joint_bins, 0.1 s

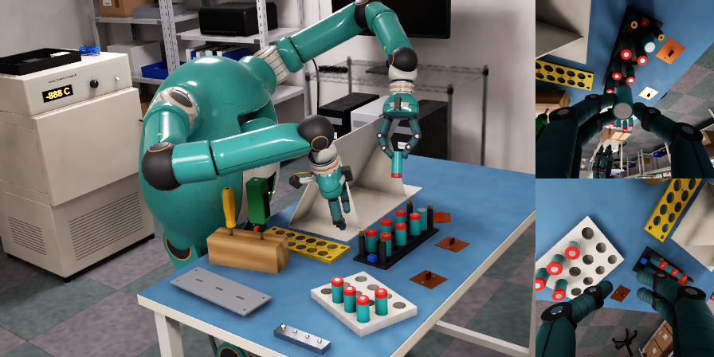R joints 67 74 -45 97 -73 83 104, 477 -251 192, 0 41 -91, -39 84 37, 29, tips 0 -23 146, 12 22 147, -12 22 147. L joints 121 63 -108 103 -53 45 54, 485 79 227, 9 -45 -89, 99 13 4, 16, tips 0 17 145, 12 -17 146, -12 -16 146. Torso joints 473. Base. Camera 1053 -1454 793, -50 79 -35, 86 50 -8

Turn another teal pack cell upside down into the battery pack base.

131 126 121 127 116 133 130 57 128 128 128 128 128 128 128 128 128 131 118 122 121 125 137 135 3 128 128 128 128 128 128 128 128 128 128 128 128 128
